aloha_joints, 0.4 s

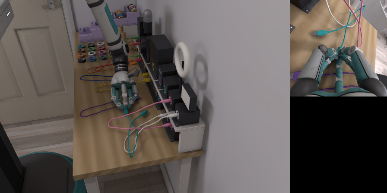R joints -11 77 85 118 -55 87, 554 -90 27, -5 -74 -67, -93 27 -23, 9, tips 0 -13 143, 10 -3 142, 7 9 143, -5 12 143, -12 -7 144. Torso joints 820. Base. Camera 470 -896 682, 16 78 -60, 97 -22 -2
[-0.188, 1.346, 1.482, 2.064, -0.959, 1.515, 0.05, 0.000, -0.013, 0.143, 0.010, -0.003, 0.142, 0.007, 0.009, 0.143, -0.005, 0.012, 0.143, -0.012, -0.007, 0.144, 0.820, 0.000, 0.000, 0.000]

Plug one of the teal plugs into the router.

[-0.184, 1.412, 1.312, 2.285, -1.080, 1.464, 0.00, 0.000, -0.011, 0.142, 0.006, -0.002, 0.139, 0.004, 0.004, 0.140, -0.004, 0.004, 0.139, -0.007, 0.000, 0.140, 0.820, 0.000, 0.000, 0.000]
